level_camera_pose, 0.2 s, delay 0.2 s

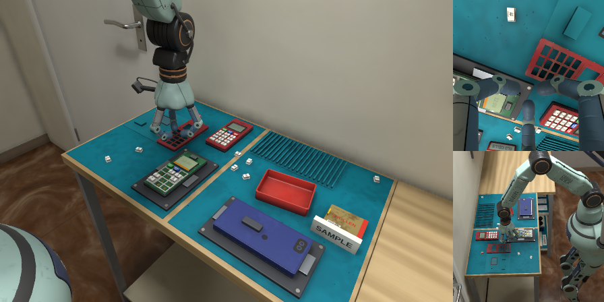R -111 419 605, -2 100 -3, 68 4 74, 24, tips 0 -20 132, 17 10 132, -17 10 132. Base. Camera 471, 2 61 79, 100 -4 0
R472605401498600497568504574024t500500500i500500500m500500500 B500500500

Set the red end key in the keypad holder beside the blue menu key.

R479605427496600495505506600024
